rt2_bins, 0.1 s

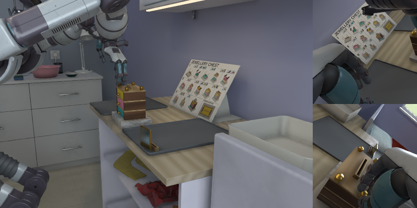R 555 142 185, -3 -5 -100, 29 -96 4, 6, tips 20 46 152, 33 72 154, 9 73 153. L 500 412 270, 5 -1 -100, -97 23 -6, 28, tips 22 -34 153, 34 -83 155, 9 -82 154. Base. Camera 529 -1208 388, 15 96 -23, 99 -15 0

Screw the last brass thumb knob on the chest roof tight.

0 128 128 128 128 128 128 255 128 126 129 128 129 129 128 129 128 128 128 128 128 128 128 194 128 128 128 128 128 128 128 128 128 128 128 128
